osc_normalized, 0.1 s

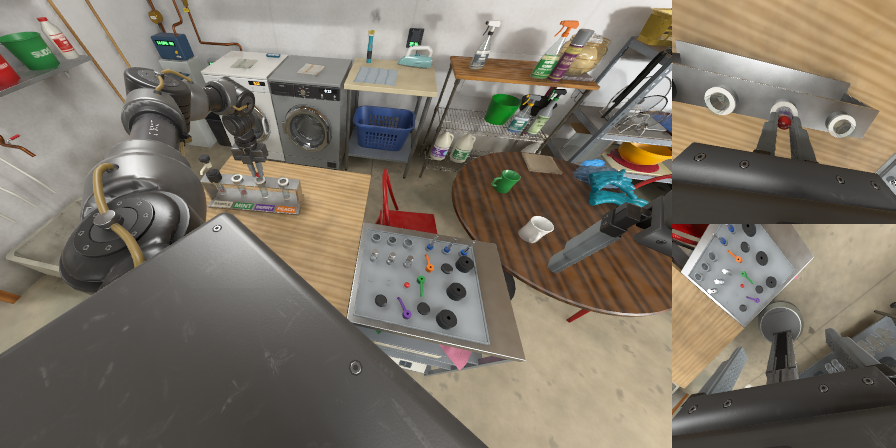R 367 -123 1359, 0 0 -100, 0 -100 0, 110. L 410 725 1016, 0 0 -100, 58 -82 0, 17. Base. Head 42 53. Camera 106 50 1589, 45 40 -80, 66 -75 0

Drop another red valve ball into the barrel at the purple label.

[0.000, 0.000, 0.000, 0.000, 0.000, 0.000, -1.00, 0.000, 0.000, 0.000, 0.000, 0.000, 0.000, 0.77, 0.000, 0.000, 0.000, 0.000, 0.000]
